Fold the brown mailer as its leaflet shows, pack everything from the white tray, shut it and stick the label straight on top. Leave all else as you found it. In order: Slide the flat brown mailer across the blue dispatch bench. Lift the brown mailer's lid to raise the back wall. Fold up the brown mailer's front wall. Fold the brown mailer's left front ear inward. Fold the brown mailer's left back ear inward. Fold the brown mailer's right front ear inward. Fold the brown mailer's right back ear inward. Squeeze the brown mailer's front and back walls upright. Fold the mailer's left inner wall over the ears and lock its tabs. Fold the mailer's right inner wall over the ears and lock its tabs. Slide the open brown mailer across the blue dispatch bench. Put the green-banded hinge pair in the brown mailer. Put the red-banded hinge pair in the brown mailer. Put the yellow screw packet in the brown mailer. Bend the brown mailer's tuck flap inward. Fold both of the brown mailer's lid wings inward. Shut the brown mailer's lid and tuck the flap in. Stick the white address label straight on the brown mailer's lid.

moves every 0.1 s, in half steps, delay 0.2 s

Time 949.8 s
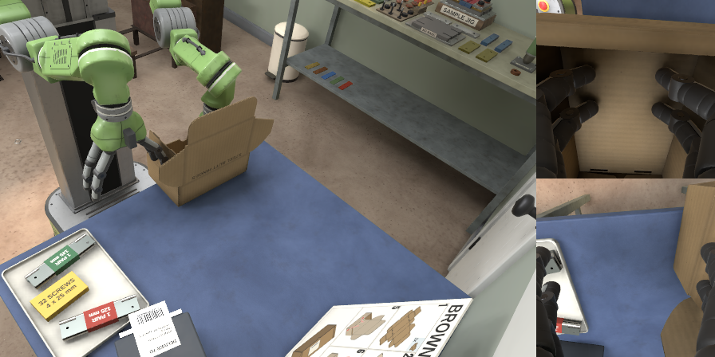C545 R453652387504600496572500569126t518426647i518574647m482577644r482425647e396615437 L493674426499600500572500430052t519533646i518466647m482466647r482534647e459622494

R521508507497500496500 Li500496500
R521512507
R521514507496502498500i500504498m500502500
R521516507496502498500i500506498
R519520508496502498500i500507497m500499501
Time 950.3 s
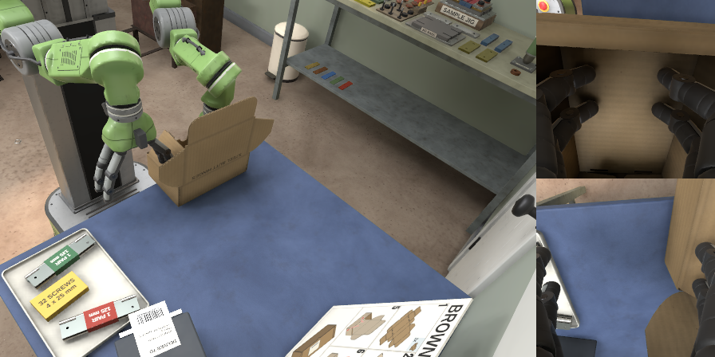C545 R458653387507600494572500569126t518426647i518570648m482575646r482425647e397617437 L493674426500600500572500430054t519535647i518466647m482466647r482534647e459622494

R517520508t500503500i500503498m500496501r500503500 Lt500499500m500500501
R511514507498502498500t500504501i500497501m500492502r500507502 Lm500500501
R509508507501500496500t500513503i500481505m500480505r500520505 Lt500499499m500500501
R505506509t500523504i500464506m500464505r500536505 Lm500500499
R505506509500500498500t500525503i500459503m500462502r500539502 Lm500500499
